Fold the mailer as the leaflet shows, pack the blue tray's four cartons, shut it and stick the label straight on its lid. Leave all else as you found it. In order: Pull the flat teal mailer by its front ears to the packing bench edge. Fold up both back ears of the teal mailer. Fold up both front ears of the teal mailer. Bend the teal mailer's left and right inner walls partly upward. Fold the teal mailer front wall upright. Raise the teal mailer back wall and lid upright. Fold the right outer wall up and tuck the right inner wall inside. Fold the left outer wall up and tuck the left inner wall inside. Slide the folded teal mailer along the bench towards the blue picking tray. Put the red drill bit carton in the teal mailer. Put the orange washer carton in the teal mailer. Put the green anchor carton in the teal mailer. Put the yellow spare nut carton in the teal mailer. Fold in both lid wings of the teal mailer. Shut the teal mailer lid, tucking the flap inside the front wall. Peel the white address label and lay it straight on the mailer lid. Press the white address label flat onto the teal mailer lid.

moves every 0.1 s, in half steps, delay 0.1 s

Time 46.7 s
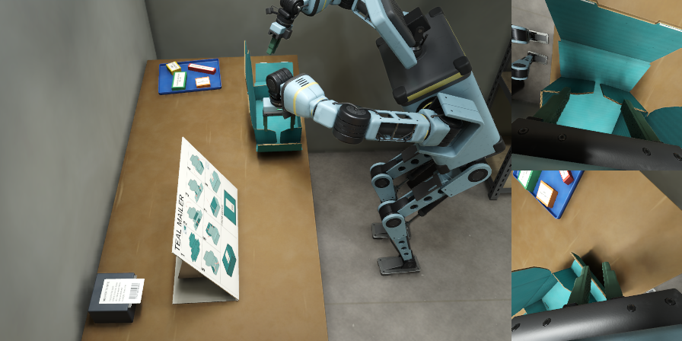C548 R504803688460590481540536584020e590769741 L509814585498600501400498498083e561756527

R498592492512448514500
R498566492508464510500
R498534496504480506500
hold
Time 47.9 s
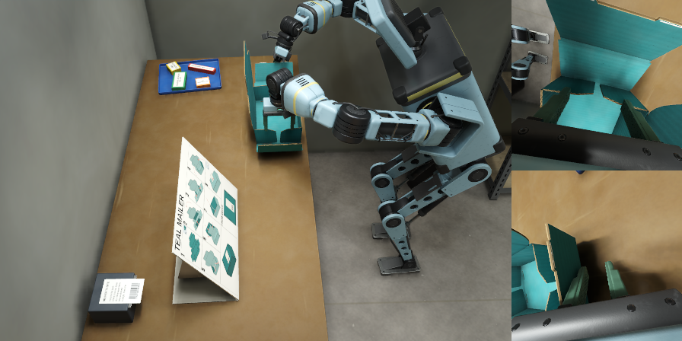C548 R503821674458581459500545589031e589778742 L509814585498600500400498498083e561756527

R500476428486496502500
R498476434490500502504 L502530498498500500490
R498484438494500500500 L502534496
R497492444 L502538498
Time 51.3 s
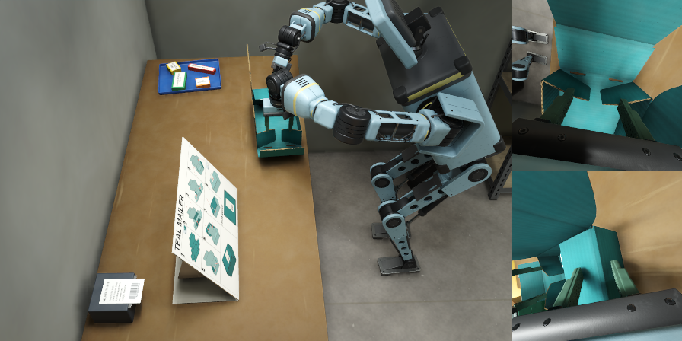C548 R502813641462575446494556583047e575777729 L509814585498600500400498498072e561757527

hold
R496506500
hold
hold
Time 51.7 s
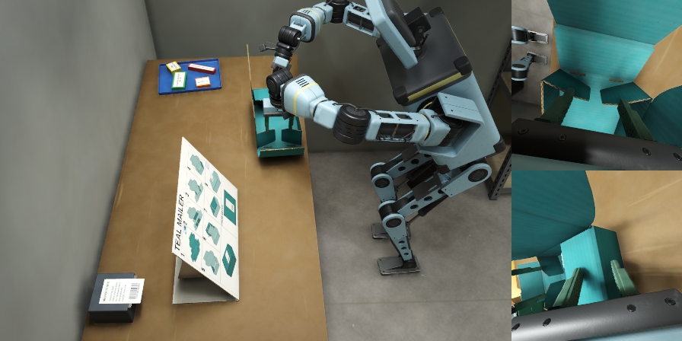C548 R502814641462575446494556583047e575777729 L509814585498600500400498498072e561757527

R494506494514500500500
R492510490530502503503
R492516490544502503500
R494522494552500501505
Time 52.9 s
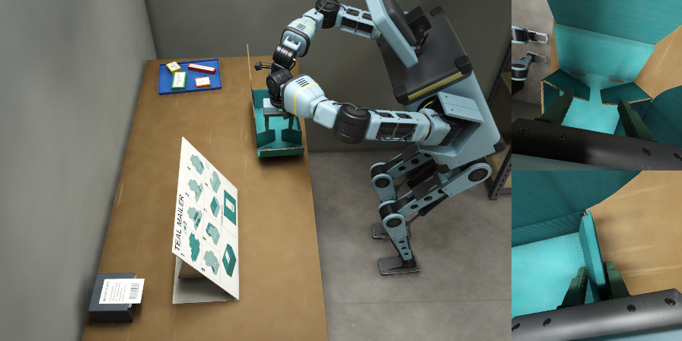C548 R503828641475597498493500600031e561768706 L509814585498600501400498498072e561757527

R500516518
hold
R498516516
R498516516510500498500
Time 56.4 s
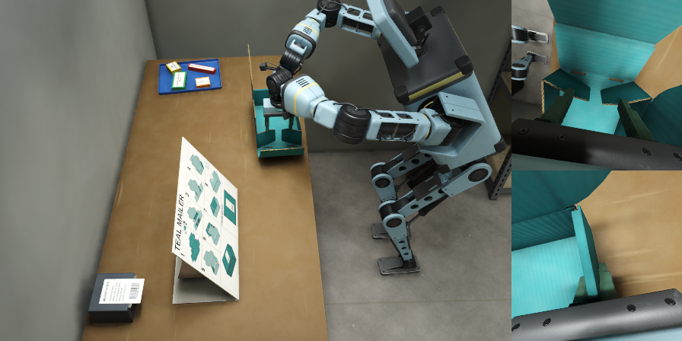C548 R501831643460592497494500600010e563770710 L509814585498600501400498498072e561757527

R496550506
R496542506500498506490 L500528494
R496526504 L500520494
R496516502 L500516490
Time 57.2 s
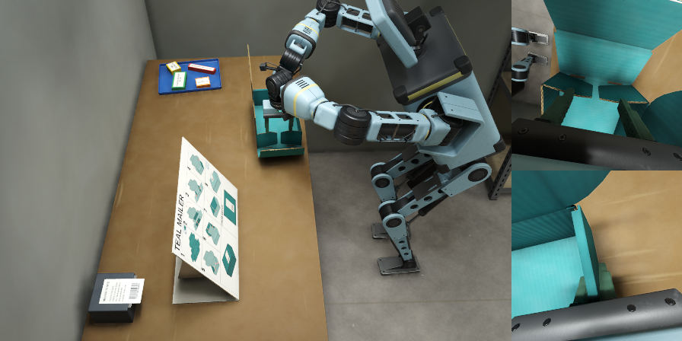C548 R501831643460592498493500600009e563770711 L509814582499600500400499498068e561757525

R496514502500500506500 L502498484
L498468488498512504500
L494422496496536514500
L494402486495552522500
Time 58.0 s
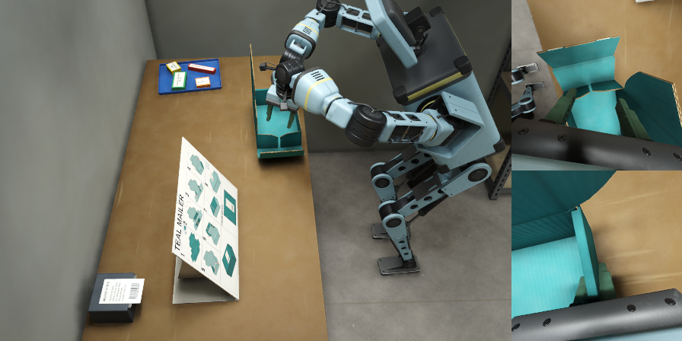C548 R501831643460592498494500600009e563770711 L509794570481598500410483541061e570748513

L497524390493558524500
L498536402495558524500e562544404
L498558418495558522500e560550417
L497584446493558522500e550560435
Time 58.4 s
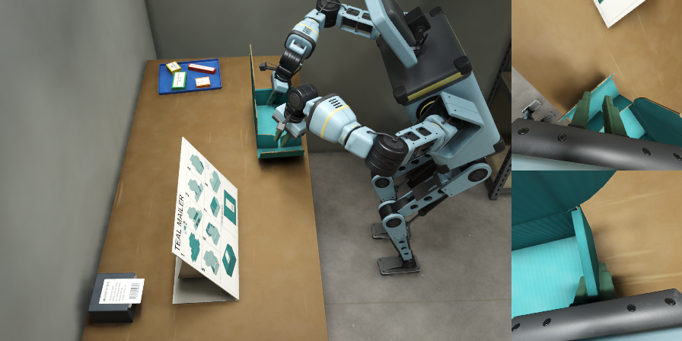C548 R501831643460592498494500600009e563770711 L509798547466594508440472575021e582756490

L496602480493556524500e533564455
L496600504495552522500e521550473
L498580510498542516500e512536484
L500554506498526510500
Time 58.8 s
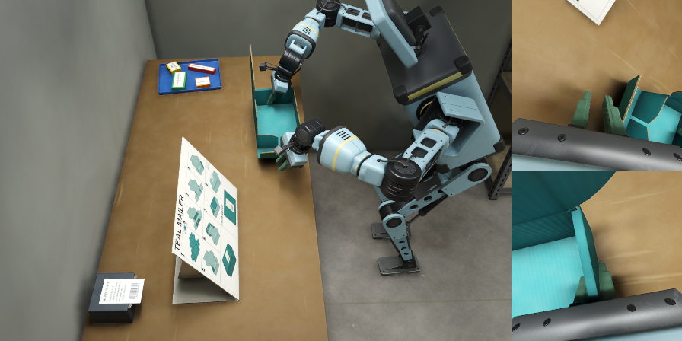C548 R501831643460592498493500600009e563770711 L508817541457588520480469593021e590767480

L498524504498512504500
hold
L500500500500500500500
L500500500
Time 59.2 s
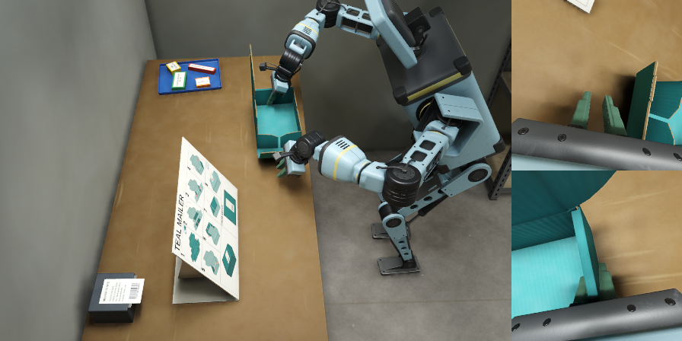C548 R501831643460592498494500600009e563770711 L508824542456586525494470595021e591771479

hold
hold
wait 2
L500500502
hold
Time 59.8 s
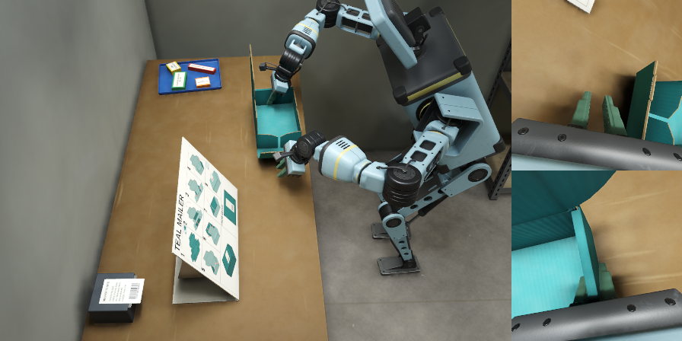C548 R501831643460592498494500600009e563770711 L508824542456586525494470595021e591771479

hold
hold
L495508542512500500500
L490512580524500501503
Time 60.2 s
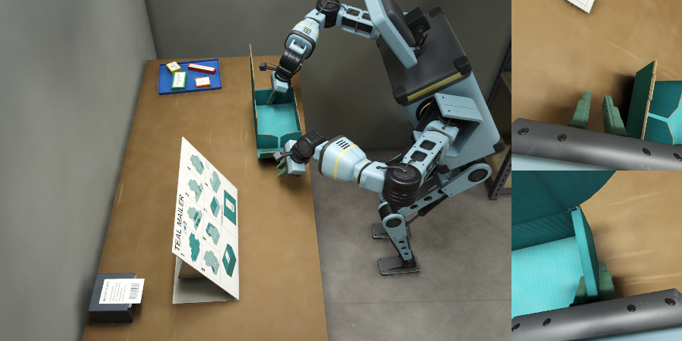C548 R501831643460592498494500600009e563770711 L508824543456586525493469595021e591771479

L490496582524500501500
L493470560522500501509
L497458556520500502500
L496464566518500502509
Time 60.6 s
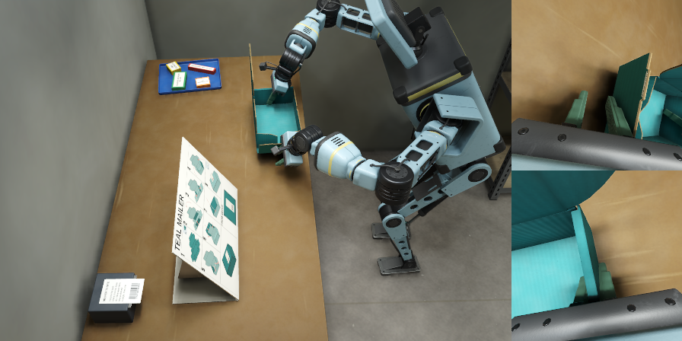C548 R501831643460592498494499600009e563770711 L507821557456580540493453588032e586772482

L494472568514500502500e477490521
L494482570510502502504e473486527
L494490568506502502500
L495496558500500502500
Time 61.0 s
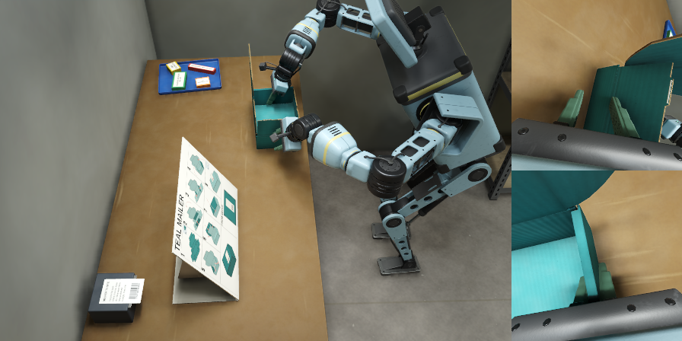C548 R501831643460592498494499600009e563770711 L506814571455576548494444583044e582770486

L495500550492500502500
L497504550482502500503
L499518550464502497500
L501530540444502495509
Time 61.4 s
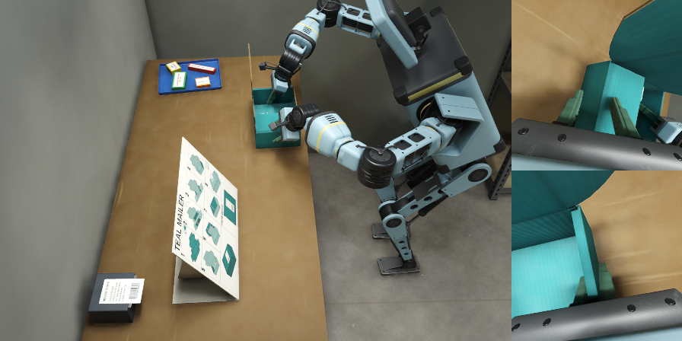C548 R501831644460592499495499600009e563770711 L505814580455580540493452588046e575767494

L500534518438502490500
L502534502442502485497e460464597
L504536492450502481500e470476583
L504538490459502479488
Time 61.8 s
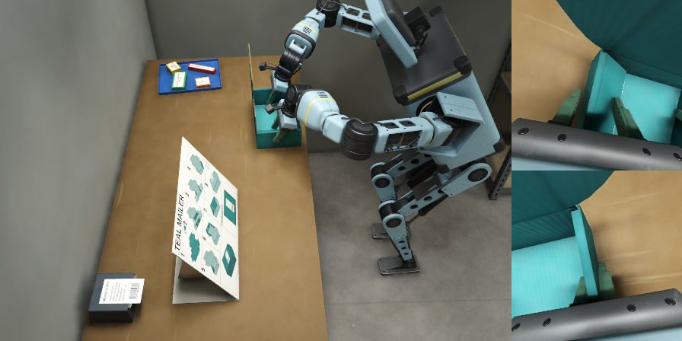C548 R501831644460592498494499600009e563770711 L505820584462593505492492599051e565759513

L504542486467500477500
L504540484477498477495
L504528484486498484500
L502520484496498490465
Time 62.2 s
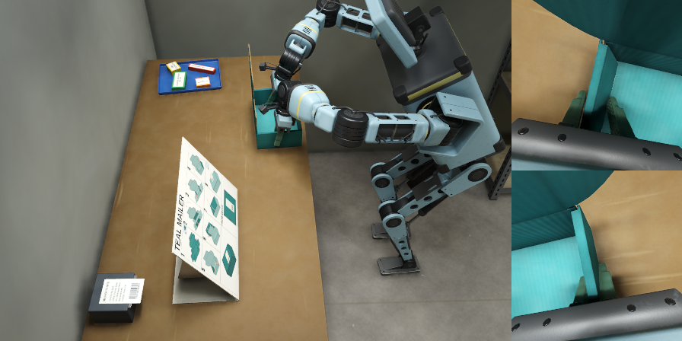C548 R501831643460592498493500600009e563770711 L506826582477596485493514599036e560759526

R498514498 L500520484506500494500
L500520486510500496500
L500520496510500496500
L500520494508498496500
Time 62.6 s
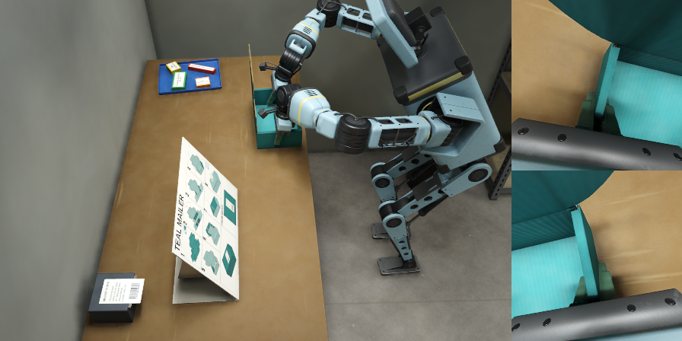C548 R501831643460592498494499600009e563770711 L507826581478597496493503600009e561761522

L500520492504498496500
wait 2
L498528494502498506509
L496534492502498516500
L492542492501498528500
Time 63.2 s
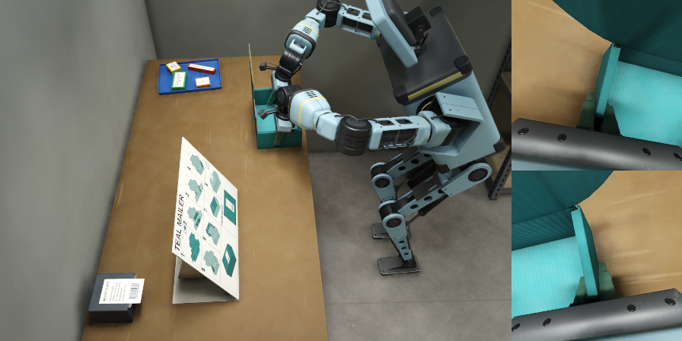C548 R501831643460592498494500600009e563770711 L507826581478597497493501600008e562762520

L492542492499498528509
L496546492500500520500
L496536494502500512500
L500544494
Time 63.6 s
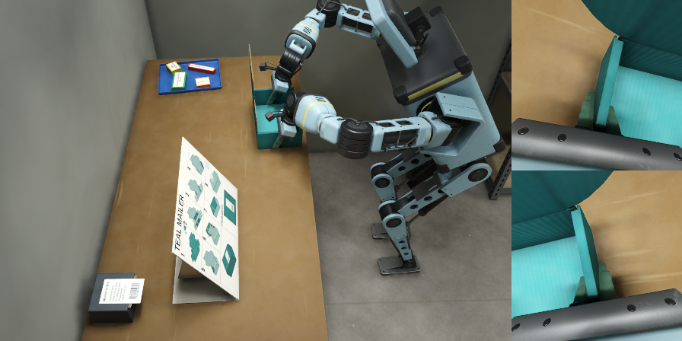C548 R501831643460592498493500600009e563770711 L505830581461592497493501600010e563762517

L500552494e498516496
hold
hold
hold
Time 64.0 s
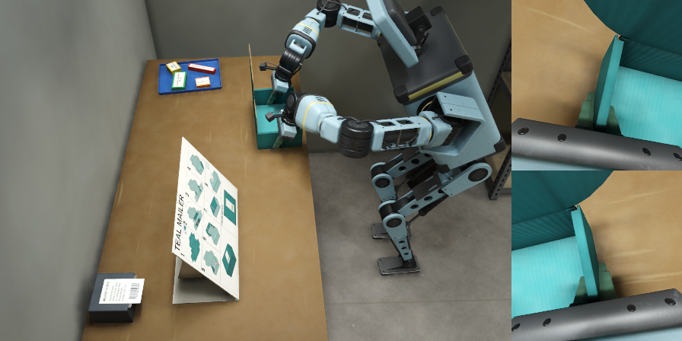C548 R502831643461592498493500600009e563770710 L505831581461592497493500600010e563762517

hold
hold
R496508498 L498534496500500504490
R496504498500500506521 L498520500500500502500
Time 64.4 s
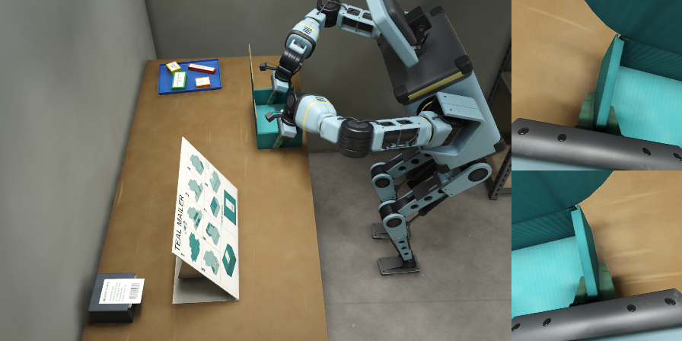C548 R502831643461592498493500600009e563770710 L505831581461592497493500600010e563762517

R496496498 L496514500500500502500
R496484500 L496510500
R496450498 L498508500
R496416500498500504510 L496504500
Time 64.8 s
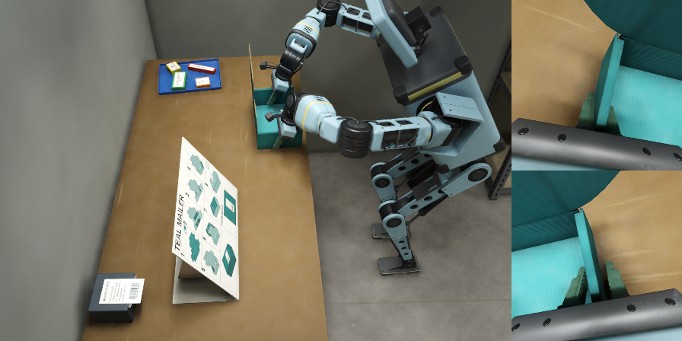C548 R501828643459591498493499600030e563770711 L505831581462592496493501600009e563762518

R498402500 L486496506502502502500
R500402510500502500520e512450500 L474490511502506502500
R505432552500512494500 L470490515502508502500
R509464602498522488486 L474494513502508502500
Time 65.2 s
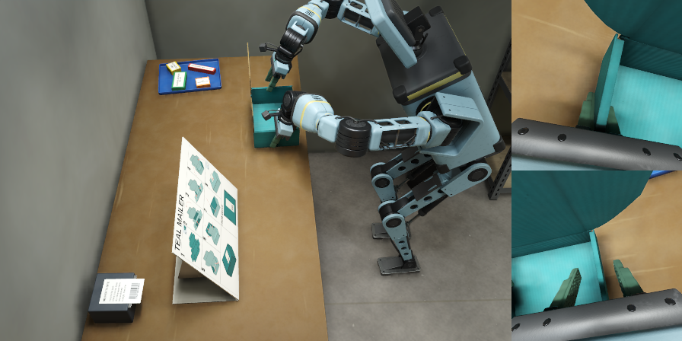C548 R501808645458591498495500600059e565761712 L502830582461592498496501600009e562762519

R515500630496528484500 L484498510
R519522635496530484500
R523534633496530484500e548522565
R523536631498528484500e551518559
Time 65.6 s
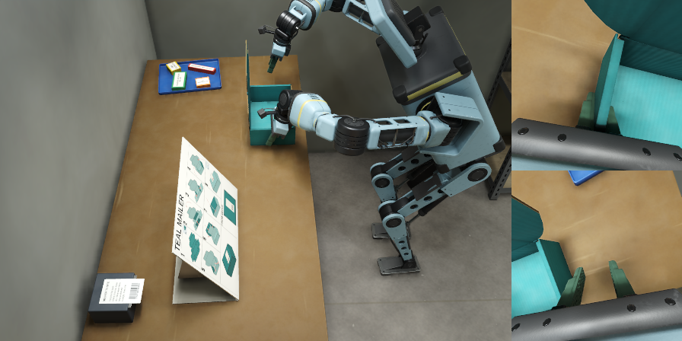C548 R504808672469595503515502599040e574761725 L499829583461592499498501600009e561763521

R521534631498528484500e549518551
R521532625498528484500e543522543
R517526602498522488500e535516533
R512520572498516492500
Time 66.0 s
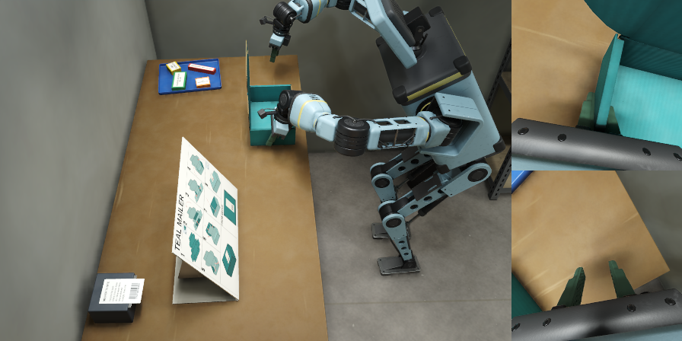C548 R508815699481598507535500593040e584766736 L499829583461592499498500600009e561763521

R507512538
R502506512500504498500
R500500500
hold
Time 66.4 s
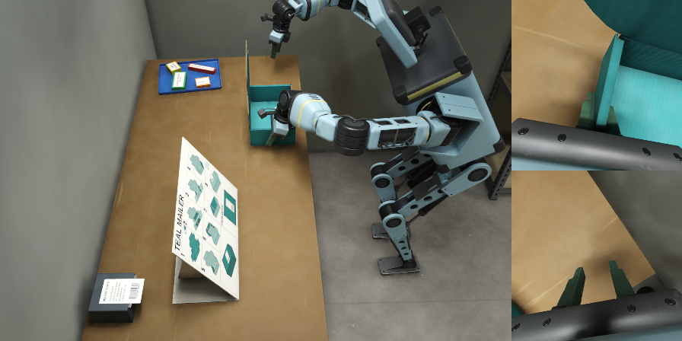C548 R510817707484599507541500591040e588767739 L499829583461592499498500600009e561763521

hold
hold
R500498500
R502496500 L502498500
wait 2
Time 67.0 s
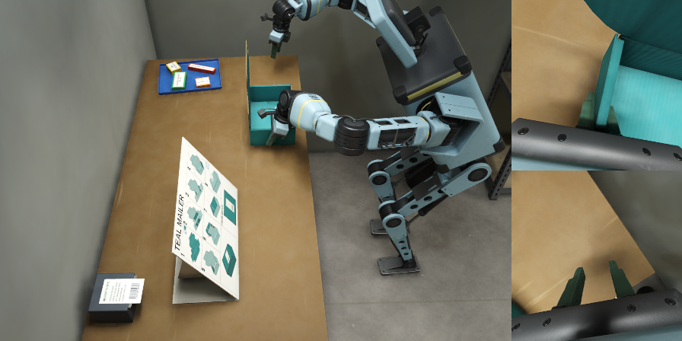C548 R510816706484598507541500591040e588767739 L499829583461592499498500600009e561763521

hold
B501499500
B508498501
B519496504
B531493507
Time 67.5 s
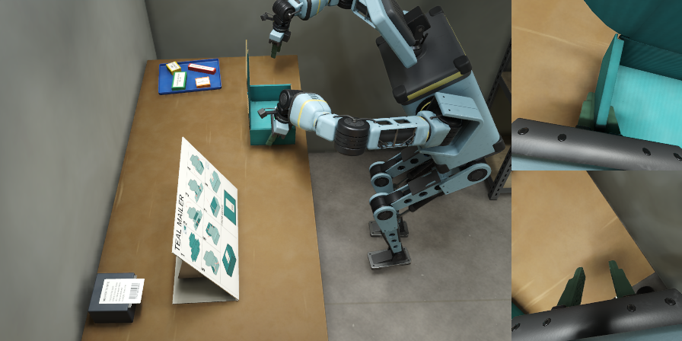C548 R509816707484598507541500591040e586767739 L499829584460592499498500600009e560762521

B542490509
B550488510
B557487512
B562486513
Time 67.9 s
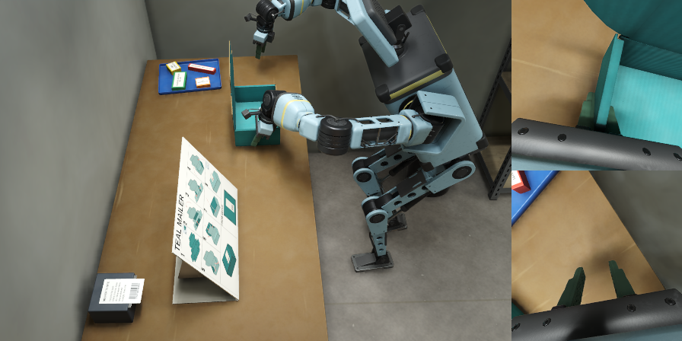C548 R490816707484598507538500592040e567767741 L482829583460592498496500600009e546762522

B564486514
B563486514
B561486513
L502498500500502500500 B556487512
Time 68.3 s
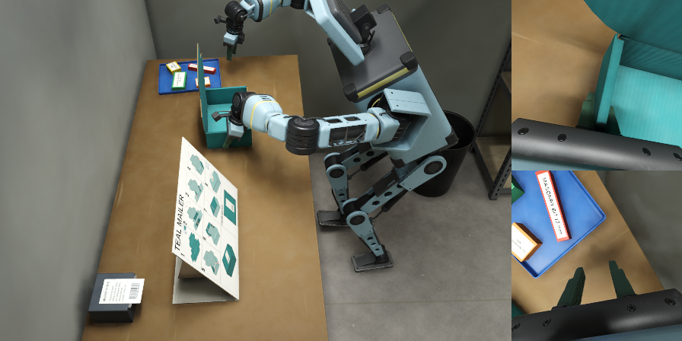C548 R458817705484598506535500594040e534767743 L456829582461592496492500600009e522762523

B550488511
B541490509
R504498500 L502498500 B531493506
B520496504
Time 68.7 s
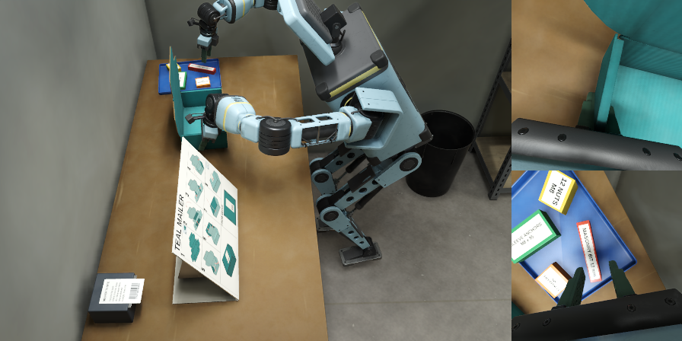C548 R433817703484599505531500595040e508767743 L435829580461592495489501599009e503762523

hold
hold
hold
hold
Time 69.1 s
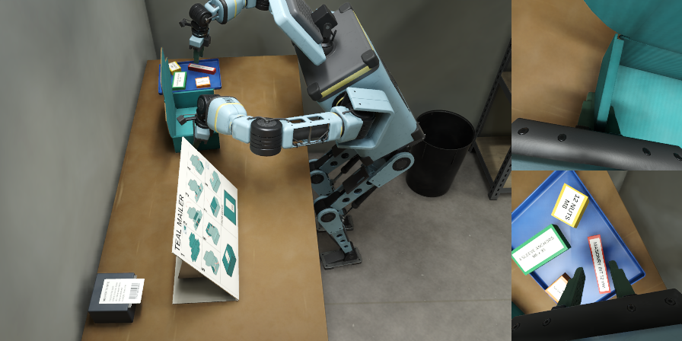C548 R428817703484599505531500595040e502767743 L430829579461592495489501599009e498763523

hold
hold
hold
hold
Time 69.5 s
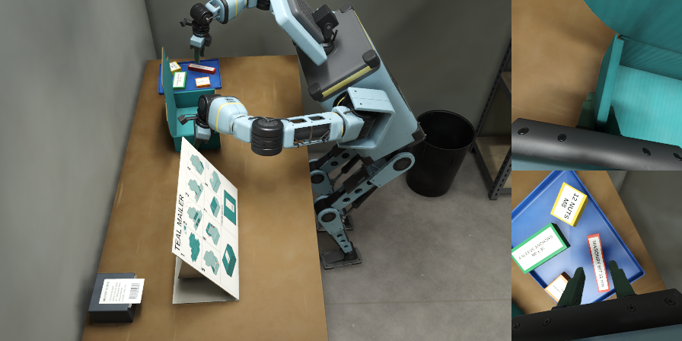C548 R428817703484598505531500595040e502767743 L430829579461592495489501599009e499762523

R504518502500504500500 L500506500500500500507
R506538502500506500500 L500510500500500500525
R506552502 L500508500
R502554500500502500497 L500496500
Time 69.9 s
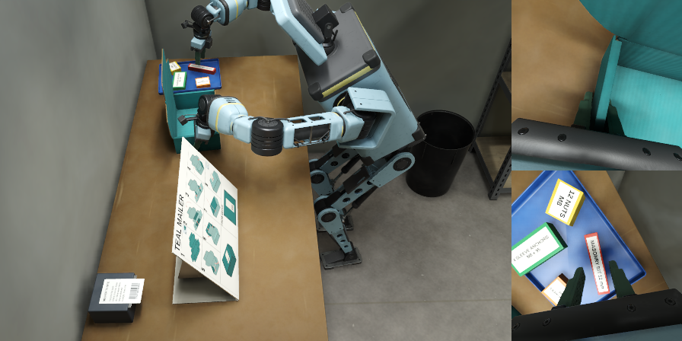C548 R429820703484598506533500594040e502768744 L430830579461592495489501599023e498763523

R500544500500500500500 L500458500
R500530500500500500497 L500414498500500500522
R502514502 L502394494
R502506500500500500497 L504394486500502502500
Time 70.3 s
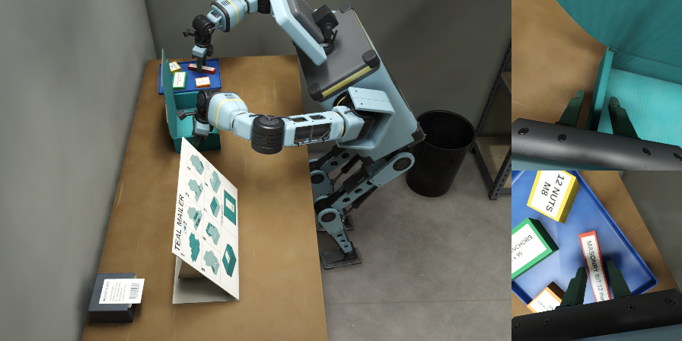C548 R429829703484599506534500594034e502772744 L430824579461592495489501599041e500759523

L507406464500508506500
R500500498500500500497 L513416442500516510500e547466441
R500498500 L518430424502520512500e558478425
R500498500500500500497 L520438418502520512500
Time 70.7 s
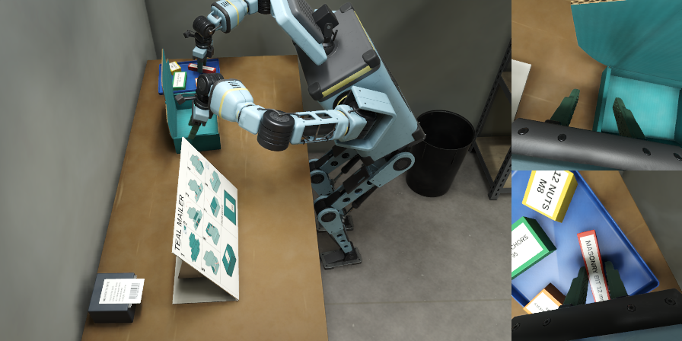C548 R429831703484599506534500594028e502772744 L432801572457590497495500600056e506751516

L518454430500518510500
R500500500500500500497 L511468452500514508500
L505484476
R500500500500500500497
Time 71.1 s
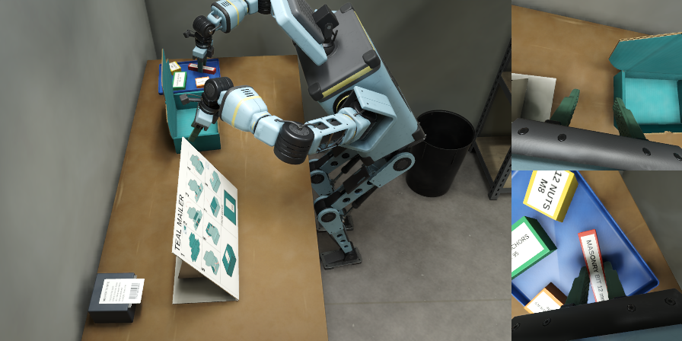C548 R429830703484599506534500594024e502772744 L436790558451587504508500600056e518750502

L500500500
hold
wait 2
L500500498
hold
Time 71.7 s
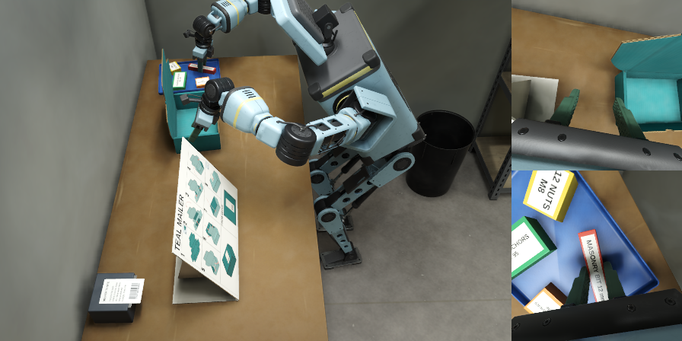C548 R429830703484599506534500594024e502772744 L436789557450587504508500600056e518750501

hold
hold
R500468498
R500434494
R499410466500496500500e490460484
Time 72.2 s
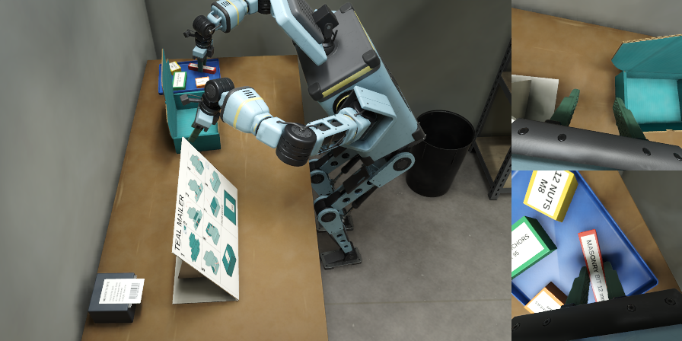C548 R429828703484599506534500594024e502772744 L436789557450587504508500600056e519750501

R500410434500492500500
R500430402500488500500 L500502498
R501458382500486500500
R499470372500484500500
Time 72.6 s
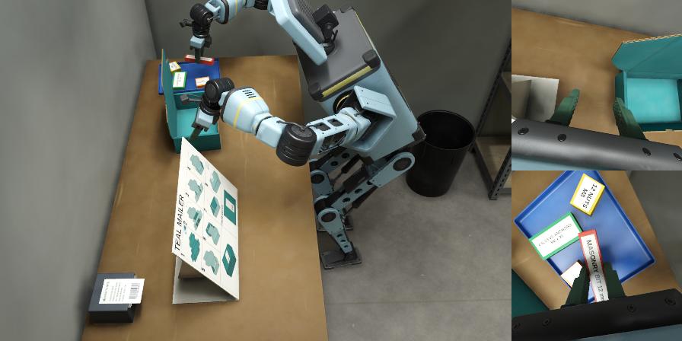C548 R429811690483598505529500596024e497764738 L436789556450587504508500600056e519750501

R499472370500484500500e450472421
R501474370500484500500e454472415
R501478368500484500500e458478411
R501488368500484500500e460486405
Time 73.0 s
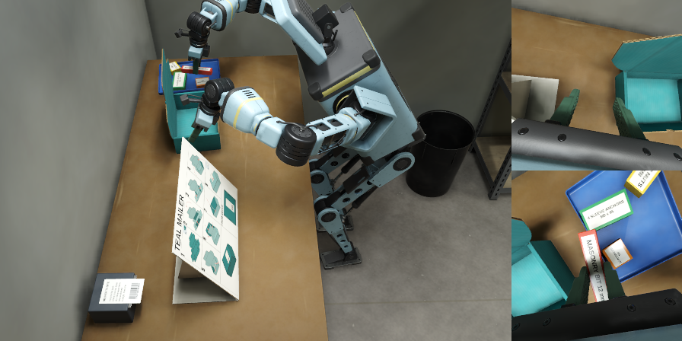C548 R430804662483598503517500599024e487758722 L436790556450587504508500600056e519750501

R501494368500484500500e466488401
R501500368500484500500
R501500366500484502500
R501498368498484502500
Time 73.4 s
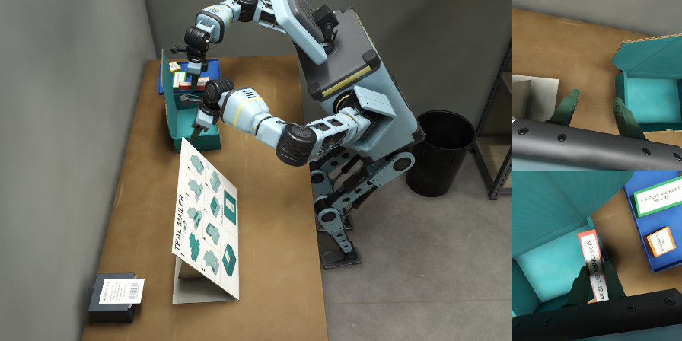C548 R430803634483599502505499600024e479756700 L436790556451587504508500600056e519750501

R503500368498484500500
R501508370500484500500
R501524378500484500500
R500566416
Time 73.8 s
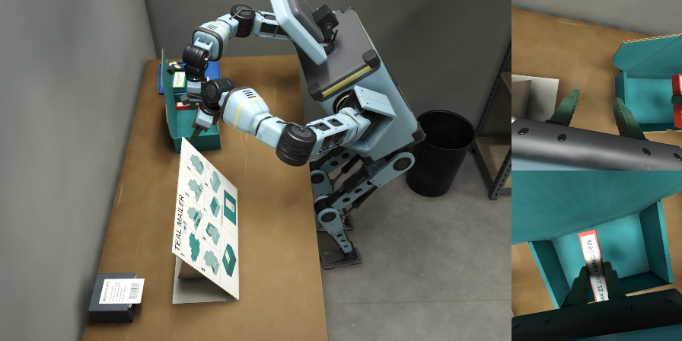C548 R431804605483599499493500600024e478757674 L436789556450587504508500600056e519750501

R499604458500496502500
R498606490
R500586498
R500558500e496522502
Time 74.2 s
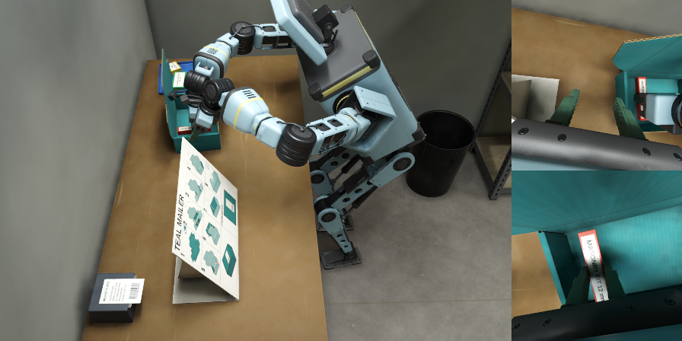C548 R432821593483599499489499599024e477767663 L436790556451587504508500600056e519750501

R500536500
R500514502
R500506502500500500510
hold
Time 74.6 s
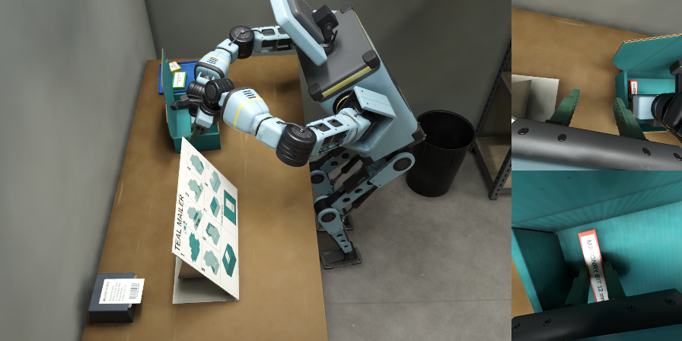C548 R432831593483598498489500599024e477771663 L436789556450587504508500600056e519750501

hold
hold
hold
hold
R500468500
